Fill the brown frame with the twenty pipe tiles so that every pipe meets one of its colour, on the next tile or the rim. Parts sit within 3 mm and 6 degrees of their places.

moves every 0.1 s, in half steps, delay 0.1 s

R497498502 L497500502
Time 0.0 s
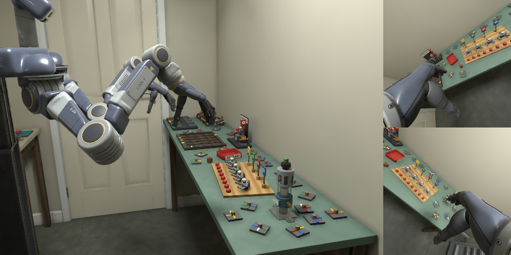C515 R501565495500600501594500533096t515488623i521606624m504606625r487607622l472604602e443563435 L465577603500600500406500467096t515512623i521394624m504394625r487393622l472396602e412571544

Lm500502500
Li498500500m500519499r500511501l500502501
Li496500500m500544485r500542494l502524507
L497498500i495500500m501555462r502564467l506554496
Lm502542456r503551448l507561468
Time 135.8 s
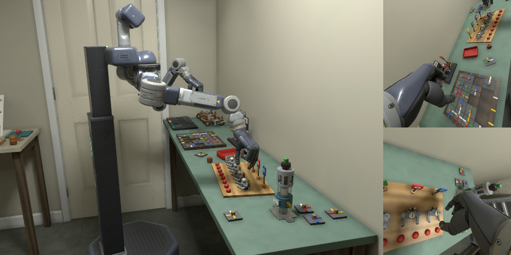C515 R550619531476597501585522452020t515523624i515571626m506543574r490540566l479539560e463547534 L506581702502600501412501548019t515477625i515429626m506457574r490460566l478461559e445590745

R467528388498504487500e460532499 L481496622500488500500e438488551
R464532393498504484500e461532501 L482498613500490500500e450496530
R462536402498502484500e472496498 L484500602500490500500
R459534411498502484500e494452492 L485500604501490502500
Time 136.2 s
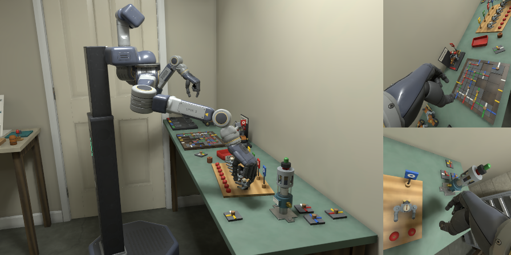C515 R544625506486599502585513449020t515523624i515571626m506543574r490540566l479539560e454553534 L502579728501600500408501540019t515477625i515429626m506457574r490460566l478461559e433587757

R458524420498502484500e503444493 L483500615501490502500
R461516434497502485500e500466497 L483500610500490500500
R469512453496500488500e500482500 L484500595500490500500
R480508472499500491500e504492499 L486500571501492502500
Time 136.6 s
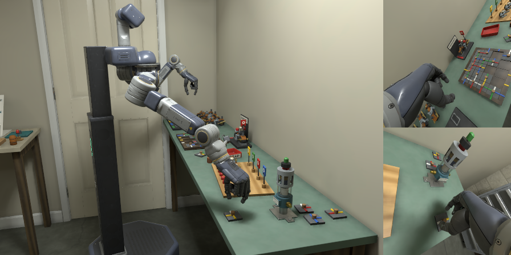C515 R536632488497600501585503448020t515523624i515571626m506543574r490540566l479539560e453544532 L499579751500600500406500533019t515477625i515429626m506457574r490460566l478461559e425585761

Re503494500 L491500550
R498500501 L495498531502498499500
L496498512
hold
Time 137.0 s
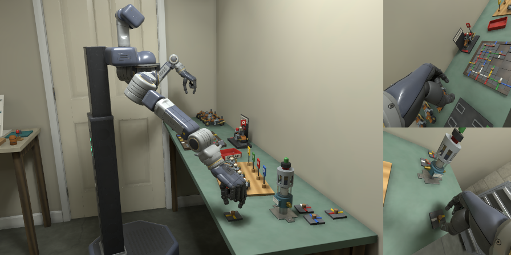C515 R534633485500600500585500448020t515523624i515571626m506543574r490540566l479539560e454543532 L497579763500600500404500530019t515477625i515429626m506457574r490460566l478461559e422584763

hold
hold
R498502501t500501500i500498500
R498514501t500505500i500494500
R496528501i500494500
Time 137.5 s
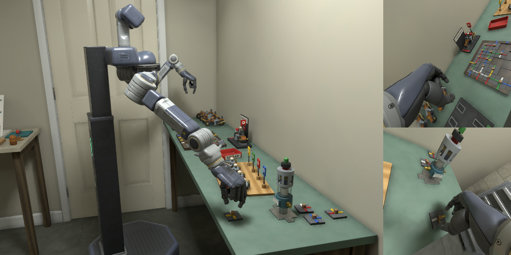C515 R534634485500600500585500448019t515523624i515571626m506543574r490540566l479539560e454543532 L497579763500600500404500529019t515477625i515429626m506457574r490460566l478461559e422584763

R497532502t500505500i500493500
R497526500t499504500i500493500
R498516501t499504500i500493500
R498508501t500504500i501493500
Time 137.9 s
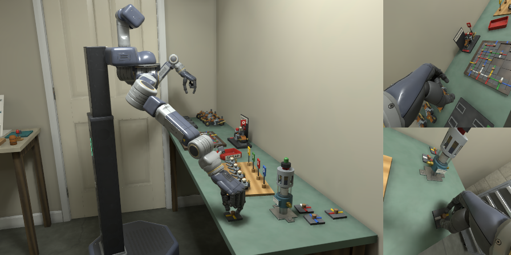C515 R534640485500600500585500448010t515529624i515563626m506543574r490540566l479539560e454549533 L497579763500600500404500529019t515477625i515429626m506457574r490460566l478461559e422584763

Rt500505500i501493500
Rt500505500i501493500
Rt500503499i500495498
Rt501507497i501491496m500500498r500500497l500500498
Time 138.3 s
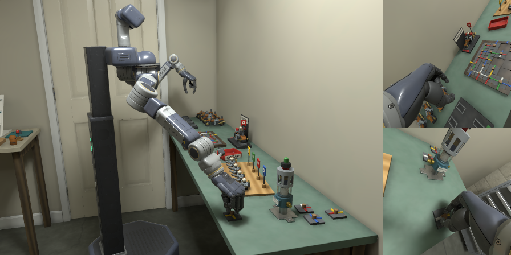C515 R534641485501600500585500448004t515532625i516557627m506543574r490540566l479539560e455550533 L497579763500600500404500529019t515477625i515429626m506457574r490460566l478461559e422584763

R496490501t501508497m500500497
R497480500t501510497i501491497m500500497r500500497l500500497
R497468500t501509498m500500497r500500497
R498462501m500500497r500500497l501500498
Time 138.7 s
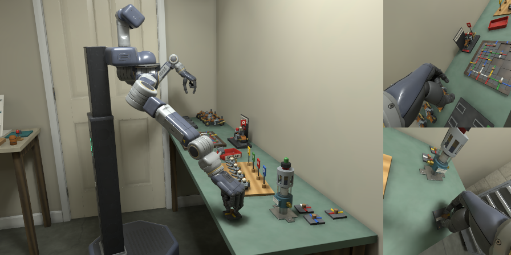C515 R534639485500600500585500448003t515532624i516556626m506543571r490540563l479539557e454549533 L497579763500600500404500529019t515477625i515429626m506457574r490460566l478461559e422584763

R498472501m500500497r500500497l501501498
R498490501501500502500
Rt501509498m500500497r500501497l500500498
hold
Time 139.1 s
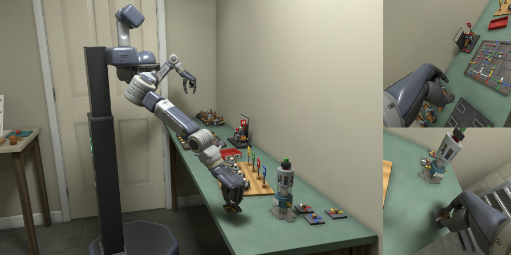C515 R534634485500600500585500448003t515532624i516556626m506544568r490540560l479540555e453545532 L497579763500600500404500529019t515477625i515429626m506457574r490460566l478461559e422584763

R498496504500502500500m500500497l500500498
R505482518499508498500
R511470534499516498500m500501499r499501499l500501499e535418505
R514468541500520500500e558404513
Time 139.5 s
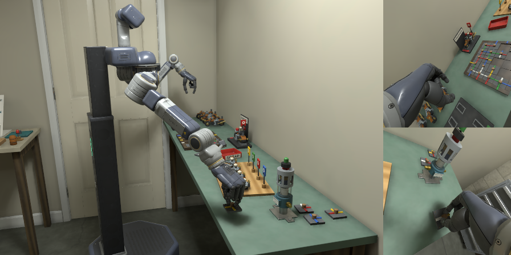C515 R535633486500600500584500445003t515532625i516556626m506544565r491541558l479540553e454541532 L497579763500600501404500529019t515477625i515429626m506457574r490460566l478461559e422584763

R514472541500520500500e568412523
R513478542500518500500e551436523
R515476546501520502500e533456519
R519478551501522502500e525470514
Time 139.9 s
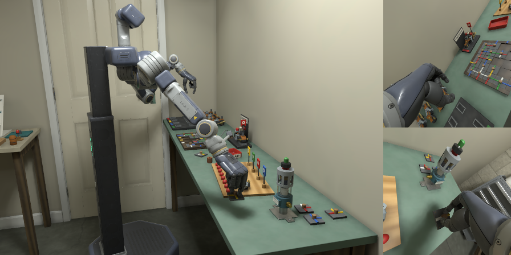C515 R538627495500600500576500434004t515532625i516556626m506545565r490542557l479541552e467523536 L498579764500600500404500529019t515477625i515429626m506457574r490460566l478461559e422583763

R521480554500524500500e517482510
R522480555499524498500e509492506
R526476565499528498500e506504501
R535468588502536499500e516514501
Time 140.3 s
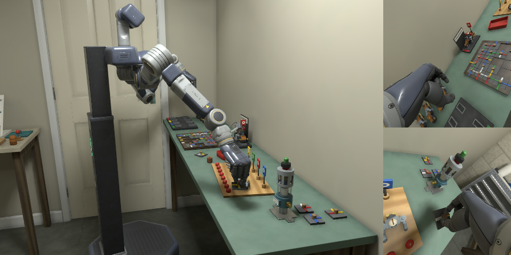C515 R543623507499600500563500423004t515532625i516556626m506545565r490542557l479541552e470518538 L497579763500600501404500529019t515477625i515429626m506457574r490460566l478461559e422583763

R537466608502538499500e532514507
R524472618500530500500e539514509
R505482621500516500500e536504513
R485490621500500500500e532492517
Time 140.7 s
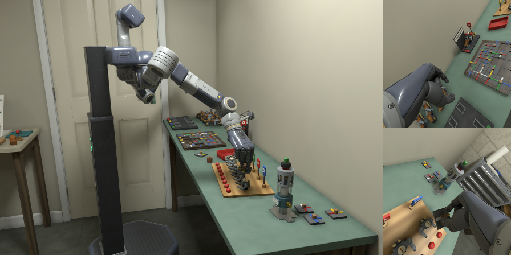C515 R551617529500600500542500409004t515532625i516556626m506545565r490542557l479541552e476520540 L497579763500600500404500529019t515477625i515429626m506457574r490460566l478461559e422583763

R474494619500490500500
R469498620500488500500e520518503
R472498620501486502500
R472498620501486502500
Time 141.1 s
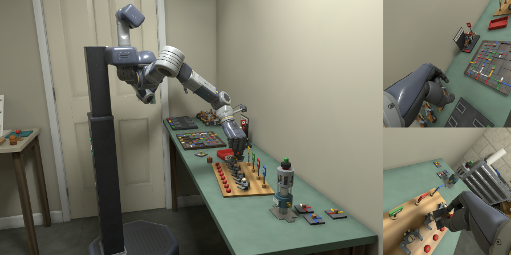C515 R547615556500600499546499411004t515532625i516556626m506545565r490542557l479541552e481521542 L497579764500600500404500529019t515477625i515429626m506457574r490460566l478461559e422583763

R472498620500486500500e556512531
R472500620500486500500e565512540
R472498620501486502500e569518549
R472498620501488502500e573524558
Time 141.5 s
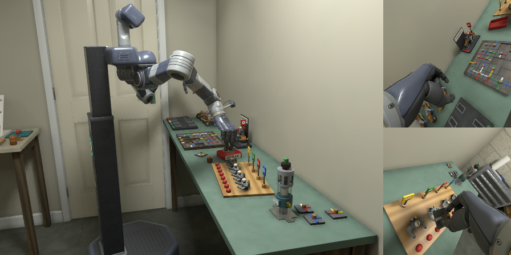C515 R541615583500600499555499416004t515532625i516556626m506545565r490542557l479541552e492524548 L497579764500600500404500529019t515477625i515429626m506457574r490460566l478461559e422583763

R471498618500488500500e575526567
R469500620500486500500e573530576
R467502619501486502500e568532586
R459506615501488502500e563522600
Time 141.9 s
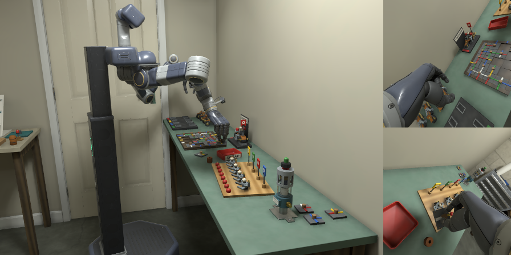C515 R535615610500600499563499422004t515532625i516556626m506545565r490542557l479541552e509530563 L497579764500600500404500529019t515477625i515429626m506457574r490460566l478461559e422583763

R452510612500490500500e557522612
R449514612500492500500e546538617
R446516611500490500500e535544619
R445516610500490500500e521542623
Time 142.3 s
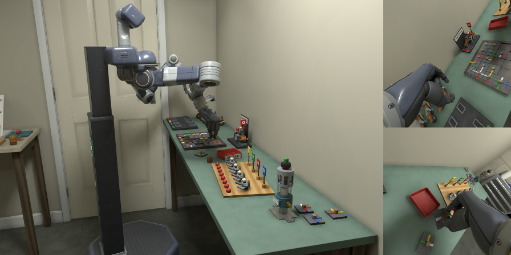C515 R525617636500600499569500428004t515532625i516556626m506545565r490542557l479541552e521536587 L497579764500600500404500529019t515477625i515429626m506457574r490460566l478461559e422584763

R445516610500490500500e509538621
R445516610503490500500e495536621
R446514611503492500500e484530619
R445514610500492500500e474526616
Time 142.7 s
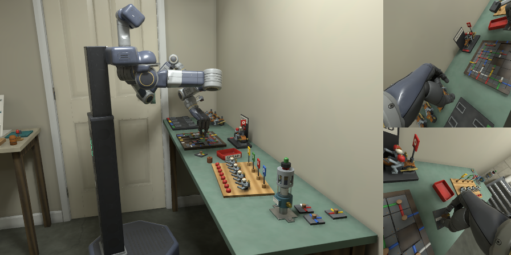C515 R514621661500600499574499433004t515532625i516556626m506545565r490542557l479541552e524545614 L497579764500600500404500529019t515477625i515429626m506457574r490460566l478461559e422584763

R447516609500490500500e462526615
R447516609500490500500e453522610
R447514609500490500500e445516603
R445514610503490500500e436516597
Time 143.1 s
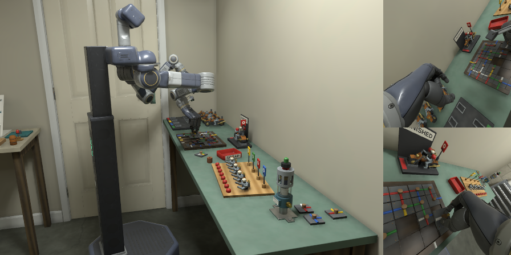C515 R502625686500600498578499438004t515532625i516556626m506545565r490542557l479541552e516551640 L497579764500600500404500529019t515477625i515429626m506457574r490460566l478461559e422583763

R450520602503490500500e430514588
R457530584502492499500
R469536561502494499500
R484540533
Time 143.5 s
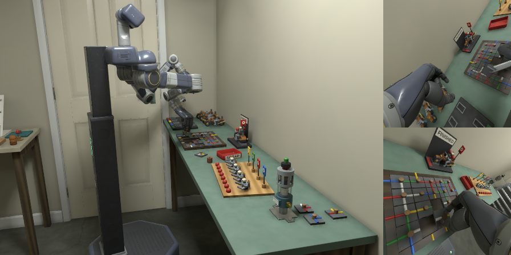C515 R491630708500600497582499443004t515532625i516556626m506545565r490542557l479541552e501554660 L497579764500600500404500529019t515477625i515429626m506457574r490460566l478461559e422583763

R495534511503498500500
R500516500
hold
hold
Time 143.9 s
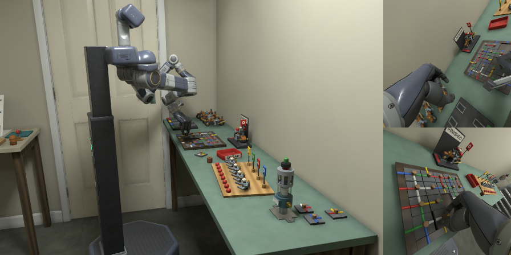C515 R489637713500600498583499445004t515532625i516556626m506545565r490542557l479541552e495559663 L497579764500600500404500529019t515477625i515429626m506457574r490460566l478461559e422583763

R499498498
R499502498500500497500
R498508497500500493500
R498512494499500491500
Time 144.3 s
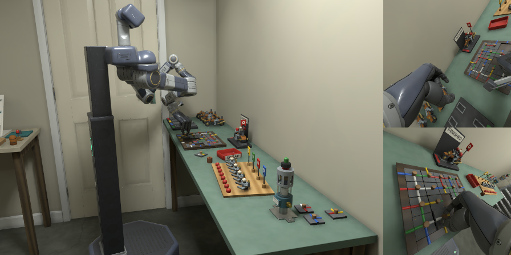C515 R490637713501600498583498445004t515532625i516556626m506545565r490542557l479541552e495559663 L497579764500600500404500529019t515477625i515429626m506457574r490460566l478461559e422583763

R499510496498500494500
R499506498
R496502501
R494502502501500502500
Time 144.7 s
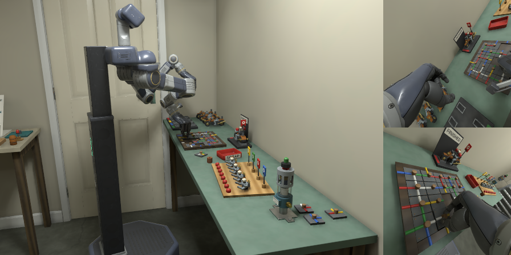C515 R489639713505600497583494445003t515532624i516556626m506545565r490542557l479541552e493560665 L497579764500600500404500529019t515477625i515429626m506457574r490460566l478461559e422583763

R496504501505500507500
R499504498507500510500t502509498r500501500
R502506496506500508500
R502508496503500505500e510496493
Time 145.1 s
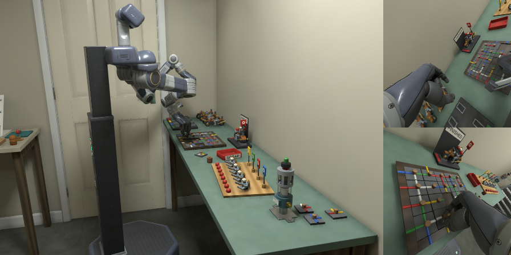C515 R489639713501600500583499444003t515533625i516557626m506545565r490542557l479541552e495560663 L497579764500600500404500529019t515477625i515429626m506457574r490460566l478461559e422583763

hold
hold
hold
R500504497498500504500
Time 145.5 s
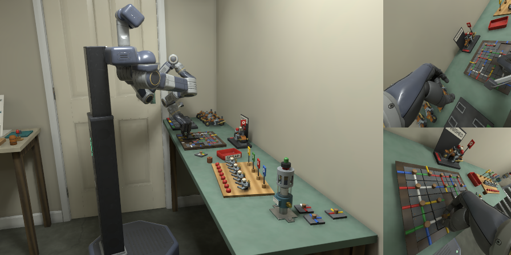C515 R490639713500600501583500444004t515532625i516556626m506545565r490543557l479541552e496559663 L497579764500600500404500529019t515477625i515429626m506457574r490460566l478461559e422584763

R500502497495500503500
R499498498494500502500
R499496498494500502500i501493498
R500498497
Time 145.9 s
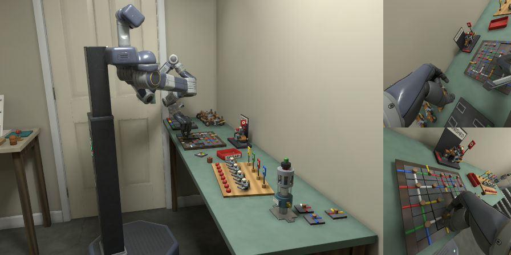C515 R490639713499600497583500444004t515532625i516556626m506545565r490543557l479541552e495559663 L497579764500600500404500529019t515477625i515429626m506457574r490460566l478461559e422584763

R498502497 L498498497
R494504499
R492504503
R494506502503500505500
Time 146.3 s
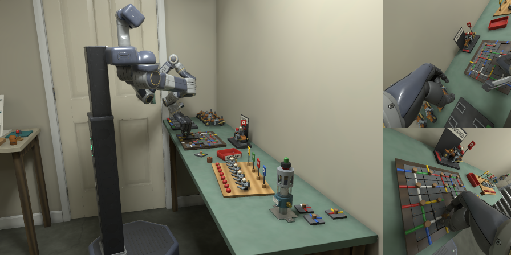C515 R489639713499600496583499444003t515533625i516557626m506545565r490543557l479541552e494559664 L497579764500600500404500529019t515477625i515429626m506457574r490460566l478461559e422584763

R496506498506500508500i501490497
R499508496504500509500
R504510495504500509500
hold
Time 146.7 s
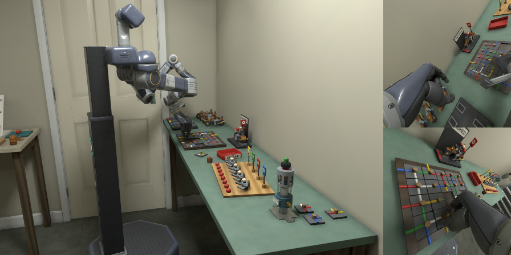C515 R490639713494600499583504444004t515532625i516556626m506545565r490543557l479541552e496560663 L497579764500600500404500529019t515477625i515429626m506457574r490460566l478461559e422584763

hold
Rt502511497i501493498
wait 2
R499506498500500503500
R499502498495500503500
R499500498493500505500
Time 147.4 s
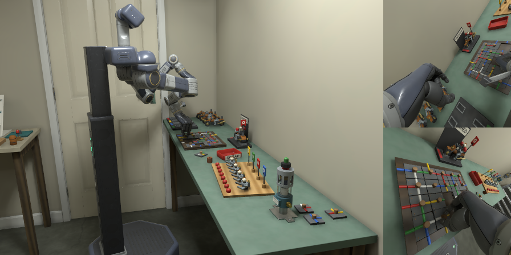C515 R490639713493600499583505444004t515531625i516555626m506545565r490543557l479541552e497560662 L497579764500600500404500529019t515477625i515429626m506457574r490460566l478461559e422584763

R500496497495500503500
R500498497
R498504497498500501500
R493504500
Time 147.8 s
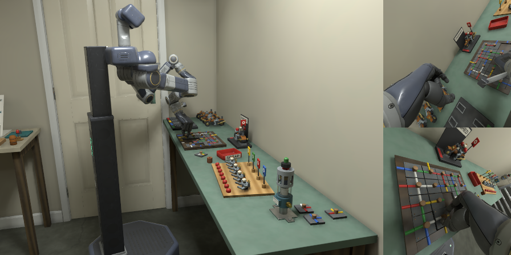C515 R490638713491599495583505444004t515532625i516556626m506545565r490543557l479541552e496560662 L497579764500600500404500529019t515477625i515429626m506457574r490460566l478461559e422584763

R490504503
R494506502503500505500
R499504498506500508500
R502504496506500508500
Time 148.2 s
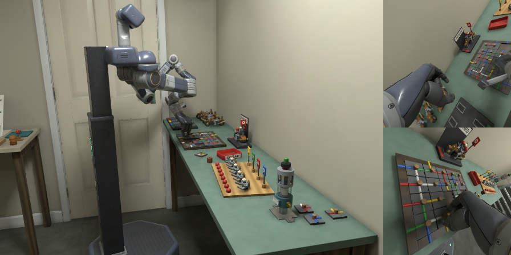C515 R489639713490599495582506444003t515533625i516558627m506545565r490543557l479541552e496560663 L497579764500600500404500529019t515477625i515429626m506457574r490460566l478461559e422584763

R505506494505500507500
hold
hold
hold
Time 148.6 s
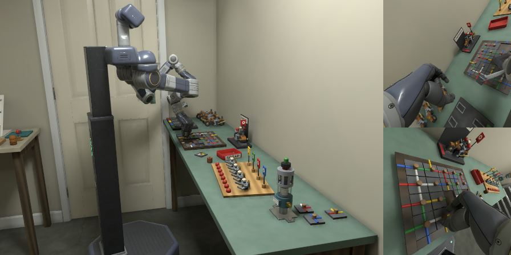C515 R490639713486599498582511444004t515531625i516555626m506545565r490543557l479541552e498560660 L497579764500600500404500529019t515477625i515429626m506457574r490460566l478461559e422584763

R500504497t501506499i501497499
R500502497t501500500i500501500
Rt500499500i500502500
Rt500498500i499503500
R500500497t500497499i499505500
R500496497t500493499i499512500m500500502r500500502l500500502
R500486497t500490499i499519499m500501503r500500503
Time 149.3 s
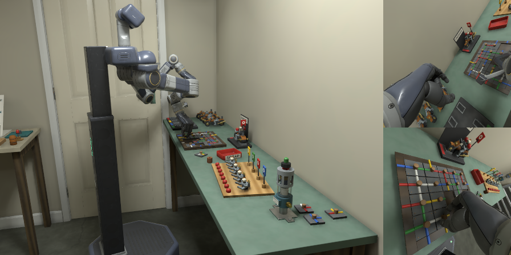C515 R490639713485599498582511444008t515528625i516556626m506545565r490543557l479541552e498560660 L497579764500600500404500529019t515477625i515429626m506457574r490460566l478461559e422584763

R498476497t500495500m500499506r500498506l501497503e506480501
R498474497t500499500i500506500m500499505l501498503e506480501
R499476498t500502500i500499500m500499505r500500502l501499503
R499480498m500499503r500500502l500500502
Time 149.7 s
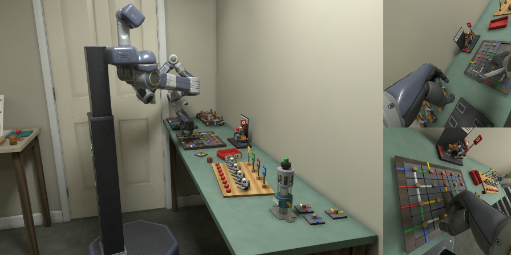C515 R490635713485599498582511444023t515521625i515574625m506544571r490541563l479539556e500557660 L497579764500600500404500529019t515477625i515429626m506457574r490460566l478461559e422583763

R500480497i500498500m500500502r500500502l500500502
R500480497
R499482498m500500501l500500502
R498488497r500499501
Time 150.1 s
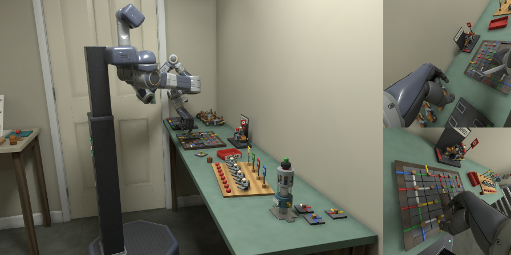C515 R490631713485599498582511444020t515522624i515572625m506544573r490541565l479539558e501555660 L497579764500600500404500529019t515477625i515429626m506457574r490460566l478461559e422584763

hold
hold
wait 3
R499500496
R501500494
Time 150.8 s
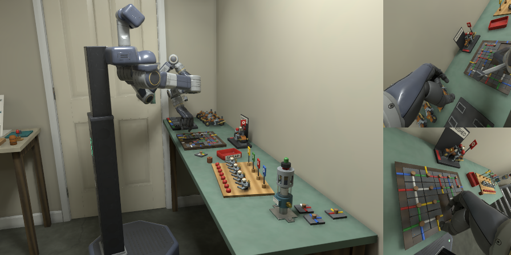C515 R490630713485599498582511444020t515522624i515571625m506543574r490540566l478539560e501555660 L497579764500600500404500529019t515477625i515429626m506457574r490460566l478461559e422584763

hold
hold
hold
B499497501
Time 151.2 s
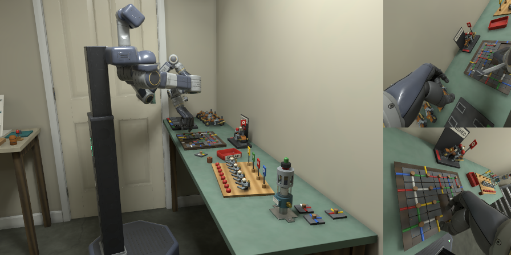C515 R490630712485599498582511444020t515522624i515571625m506543574r490540566l478539560e501555659 L497579764500600500404500529019t515477625i515429626m506457574r490460566l478461559e422584763

B497489505
B493477511
B490465517
B488455521
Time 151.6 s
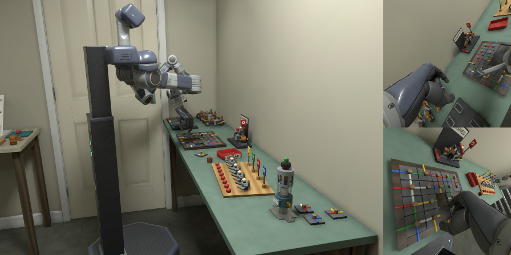C515 R490630708485599497583511446020t515522624i515571625m506543574r490540566l478539560e502555655 L495580760500600500404500527019t515477625i515429626m506457574r490460566l478461559e421584758

B486447524
B484442527
B484441528
B484441528
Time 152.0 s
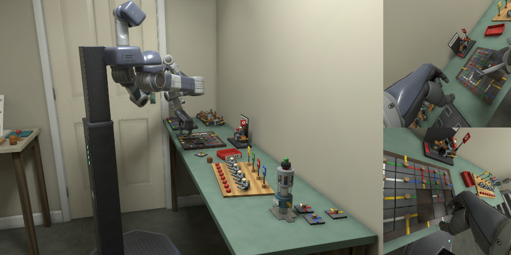C515 R489630688486599497587511452020t515522624i515571625m506543574r490540566l478539560e505555639 L490579740500600500402500520019t515477625i515429626m506457574r490460566l478461559e416583736

B485444527
B486449525
B488457521
B490466516
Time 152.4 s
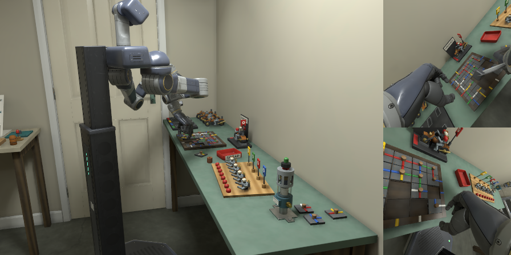C515 R489630670486599496591511460020t515522624i515571625m506543574r490540566l478539560e509555622 L486579721500600501401500511019t515477625i515429626m506457574r490460566l478461559e413584710

B494477510
B497489505
hold
hold
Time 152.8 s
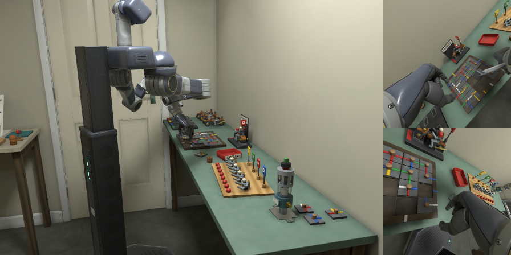C515 R490630663486599496592512462020t515522624i515571625m506543574r490540566l478539560e511555614 L486579714500600501400500509019t515477625i515429626m506457574r490460566l478461559e412584699

hold
hold
hold
hold
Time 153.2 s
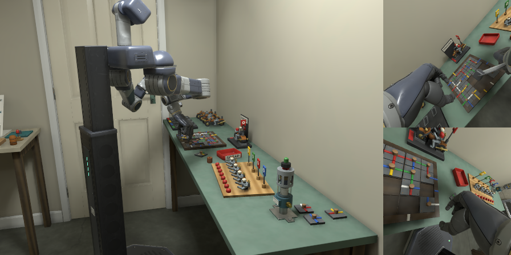C515 R489630664486599495592511462020t515522624i515571625m506543574r490540566l478539560e511555614 L485579716500600500400500509019t515477625i515429626m506457574r490460566l478461559e412584699

hold
hold
hold
R510496483
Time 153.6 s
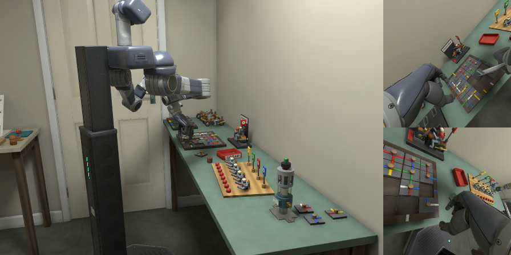C515 R489630664486599495592511462020t515522624i515571625m506543574r490540566l478539560e511555614 L485580716500600500400500509019t515477625i515429626m506457574r490460566l478461559e412584699

R523492464498502501500
R538490446496504501500
R549488434496504501500e556492455 L501498492
R563486416494504502500e568486440 L505500479
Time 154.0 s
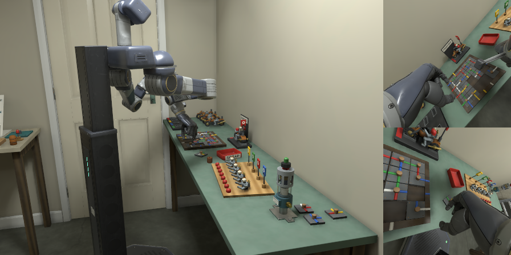C515 R496628655485599494591511460020t515522624i515571625m506543574r490540566l478539560e518555609 L485579715500600500400500509019t515477625i515429626m506457574r490460566l478461559e412584699

R571482403493506500500e575470425 L512506462500498500500
R575480395493506500500e568458423 L519514440
R577480394491506501500e562464412 L525522421500496500500
R578480396491506501500e553460409 L533536401500494500500
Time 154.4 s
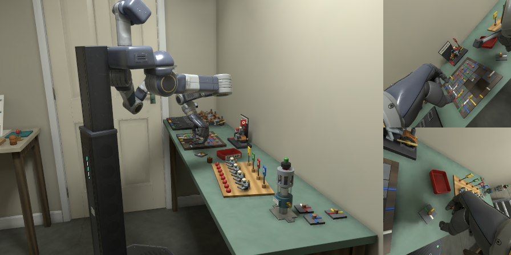C515 R511625634484598490589509456020t515522624i515571625m506543574r490540566l478539560e533549593 L489582706500600500400500508019t515477625i515429626m506457574r490460566l478461559e413586697

R576480397492506503500e544442410 L538552385500494500500
R575480398492506503500e533444408 L541564378500496500500
R574480396491506501500e526456398 L541572378500496500500
R576480397491506501500e517464395 L541580381500494500500
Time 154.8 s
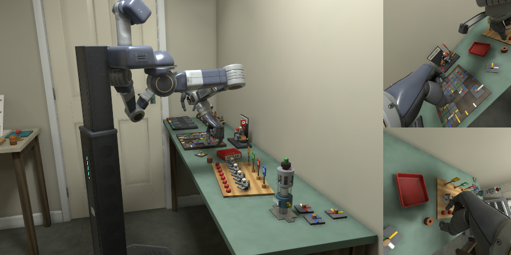C515 R528620611482597485587509452020t515522624i515571625m506543574r490540566l478539560e544538571 L498594681500600500400500503019t515477625i515429626m506457574r490460566l478461559e417596687

R576482397491506501500e508466394 L541586381500494500500
R575480398491506501500e498464401 L541592381500494500500
R575480398491506501500e489462412 L537598386
R573480402490506500500e484464418 L527596410499496498500
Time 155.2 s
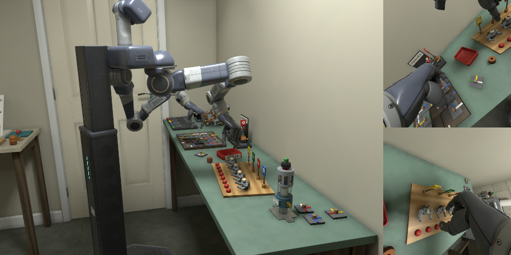C515 R545616588479596480585507447020t515522624i515571625m506543574r490540566l478539560e545529548 L507615654499600500400499499019t515477625i515429626m506457574r490460566l478461559e419606672

R571480406490506500500e481480421 L517584441
R569482410491506501500e480492426 L510566466502498499500
R568486413493506500500e478504427 L506546481
R568492413493506500500e479510439 L501524492
